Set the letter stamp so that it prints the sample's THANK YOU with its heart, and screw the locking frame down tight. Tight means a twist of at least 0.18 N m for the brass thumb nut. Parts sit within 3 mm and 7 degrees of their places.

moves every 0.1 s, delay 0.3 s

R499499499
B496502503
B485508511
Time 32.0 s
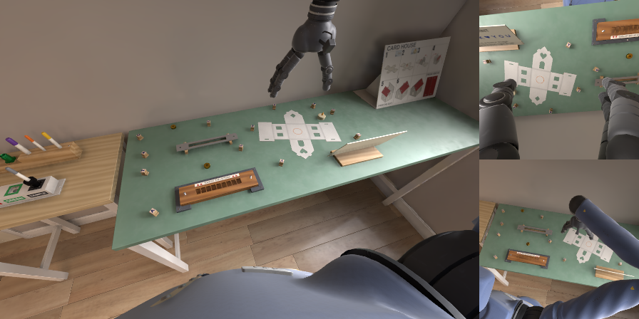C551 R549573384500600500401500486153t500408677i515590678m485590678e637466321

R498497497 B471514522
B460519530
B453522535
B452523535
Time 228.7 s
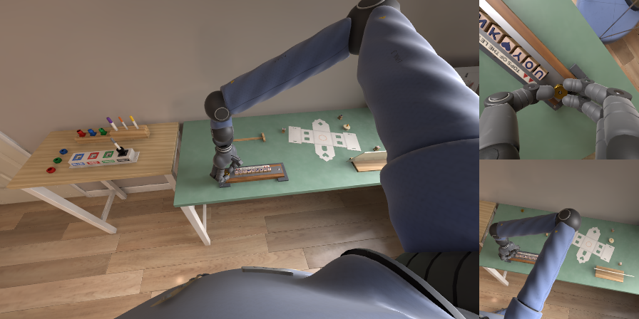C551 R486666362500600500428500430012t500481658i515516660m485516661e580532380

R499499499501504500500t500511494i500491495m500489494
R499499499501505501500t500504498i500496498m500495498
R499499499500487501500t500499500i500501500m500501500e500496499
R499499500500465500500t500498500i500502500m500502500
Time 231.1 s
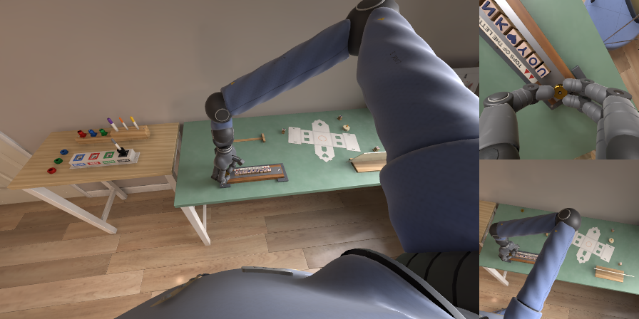C551 R486668362500600500438500422013t500481657i515515659m485517660e580533380

R499499499500453500500t500501500
R499499499500452500500t500501500
R498498499500452500500i500502500e496489500
R498499499500451500500
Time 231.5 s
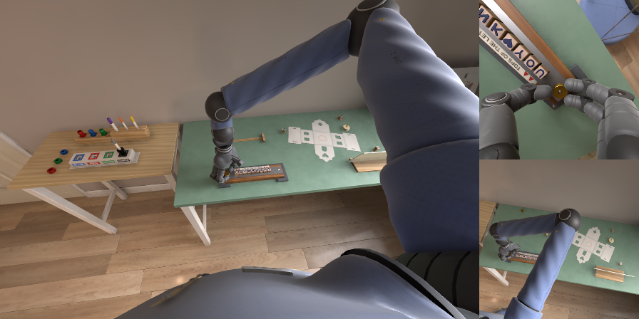C551 R485667363500600500445500416020t500477658i515518659m485520661e579532379

R498499499500452500500e494488499
R499499499500452501500
R499498499500456501500i500497501m500496500e496489498
R499499499500489500500i500496501m500495500
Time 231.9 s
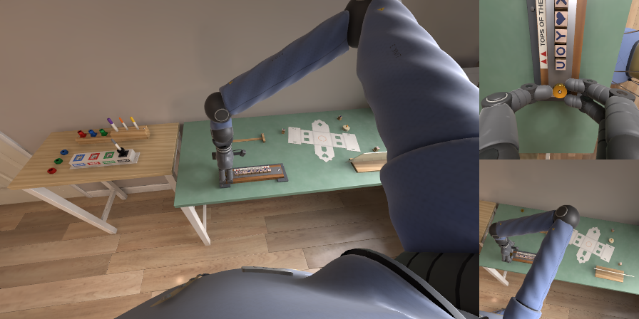C551 R485668363500600500517500401020t500478658i515519659m485520661e576527379

R499499499500527500500i500495500m500495499
R500499499500545500500i500498500m500500499
R501499499500548500500t500506498i500497498m500496498e507512500
R500499499500549499500t500511495i500493496m500491496
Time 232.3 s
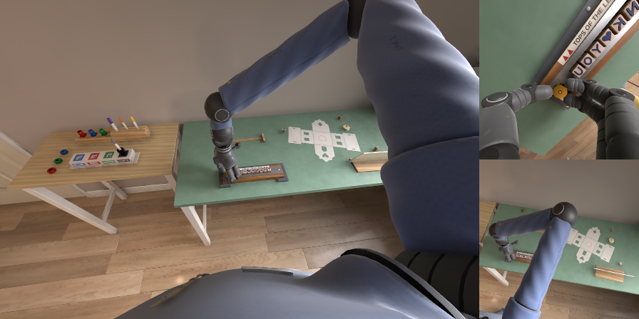C551 R485667363500600500562500421018t500478658i515518660m485518661e574523379

R499498499500549499500t500515492i500490494m500487493
R500499499501548499500t500512494i500491496m500488494e509513502
R500499499501548500500t500505498i500496498m500494497
R500499499500547500500t500499500i500501500m500500499e507511500
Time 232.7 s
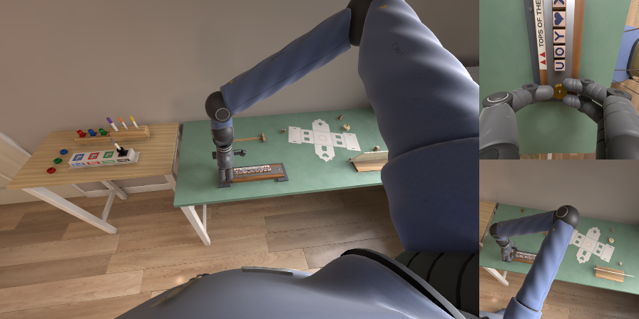C551 R485667363500600500495500400014t500480658i515515659m485517660e577527379

R500499499500535500500t500497500i500502500m500502500
R499499499500499499500t500497500i500502500
R499499499500467499500
R498499500500455500500e495490499
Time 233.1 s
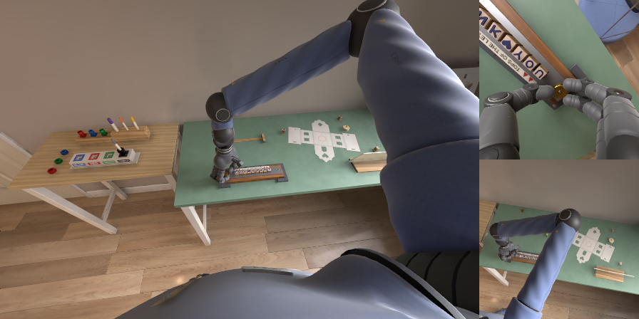C551 R486667362499600500430500429014t500480658i515516660m485518661e580533380

R499499499500453500500t500501500
R499498499500451500500i500501499m500501499
R498499499500451500500i500502500m500502500e496489500
R498500499500452500500i500502500
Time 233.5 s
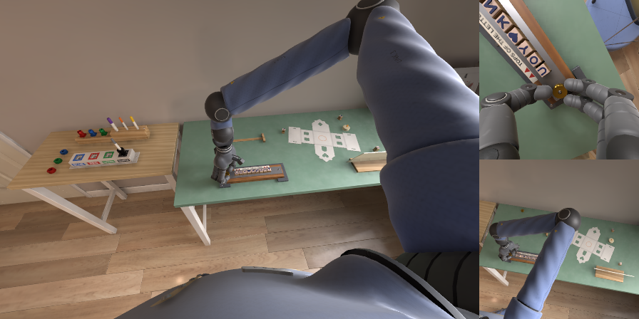C551 R485667363500600500455500411019t500478658i515518660m485519661e579531379

R498499499500452500500m500501500e495488499
R499499499500451501500
R499498498500474500500t500500501i500496501m500495500
R500498499500514500500e503503500
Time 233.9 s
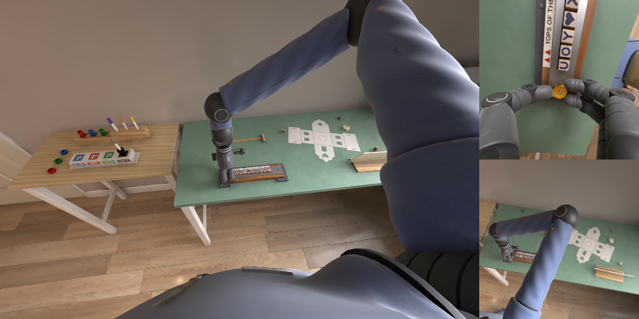C551 R485668363500600500527500404019t500478658i515519659m485521660e576526379

R500499499500540500500i500495501m500495500
R500499499500547500500i500499500m500498500
R500499499500548500500t500506497i500496497m500496497e508513501
R500499499500549500500t500512494i500493495m500491495
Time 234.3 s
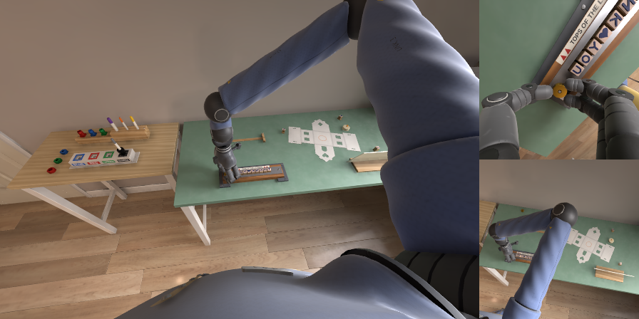C551 R485667363500600500555500416017t500478659i515517660m485518661e575523379

R500499499500549499500t500515492i500490494m500488493
R500499499500549499500m500487493e507513501
R500499499501547499500t500514493i500489494m500486493
R500499499501539500500i500488494
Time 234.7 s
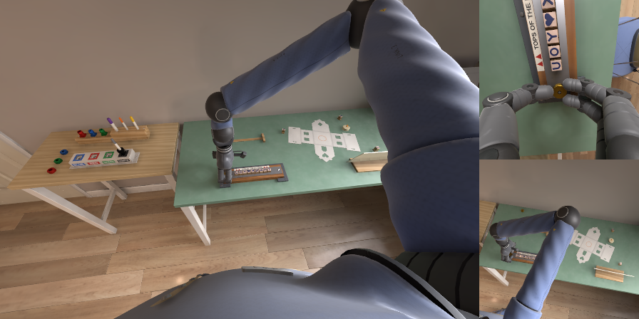C551 R485667362499600500485500401014t500480658i515515660m485517661e578529379

R500499499500521500500m500485492
hold
hold
R499499499500504499500t500512494i500490495m500487493e499499500
